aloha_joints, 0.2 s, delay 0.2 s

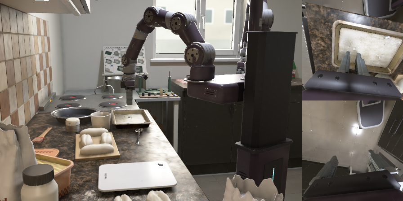R joints 36 -1 29 130 -1 21 -36, 253 -329 172, 1 -1 -100, -1 100 -1, 94. L joints 17 35 30 82 0 33 51, 471 311 88, 1 0 -100, -92 38 -1, 20. Torso joints 839. Base. Camera -895 1025 407, 83 -52 -20, -53 -85 0
[0.291, 0.605, 0.523, 1.434, -0.001, 0.572, 0.886, 0.21, 0.627, -0.019, 0.508, 2.274, -0.015, 0.362, -0.621, 1.00, 0.839, 0.000, 0.000, 0.000]

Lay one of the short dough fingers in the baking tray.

[0.445, 0.512, 0.549, 1.524, -0.001, 0.550, 0.739, 0.53, 0.627, -0.020, 0.508, 2.275, -0.014, 0.362, -0.622, 1.00, 0.839, 0.000, 0.000, 0.000]
